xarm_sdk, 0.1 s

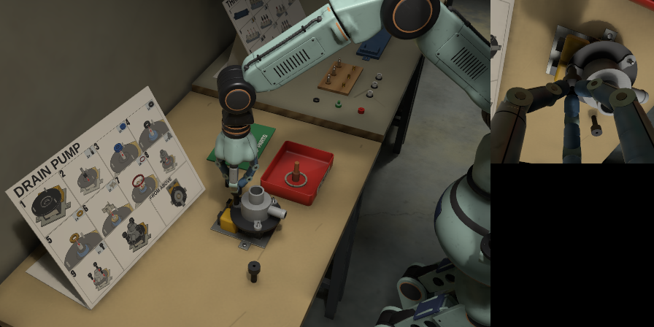R 451 344 126, 1 0 -100, -100 4 -1, 8, tips 0 -12 146, 10 6 146, -10 5 146. Base. Camera -73 1094 976, 42 -63 -65, -83 -56 1
arm.set_servo_cartesian([451.2, 344.2, 126.5, -179.7, 0.1, -92.4])
arm.set_gripper_position(45)
arm.move_thumb(0.0, -12.2, 146.5)
arm.move_index(10.2, 5.8, 146.2)
arm.move_middle(-10.2, 5.3, 146.2)
base.move(0.0, 0.0, 0.0)

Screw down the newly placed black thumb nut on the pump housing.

arm.set_servo_cartesian([451.2, 344.1, 115.5, -179.7, 0.1, -117.4])
arm.set_gripper_position(49)
arm.move_thumb(0.0, -12.4, 147.1)
arm.move_index(10.1, 6.1, 147.0)
arm.move_middle(-10.3, 6.0, 147.0)
base.move(-0.1, 0.0, 0.0)
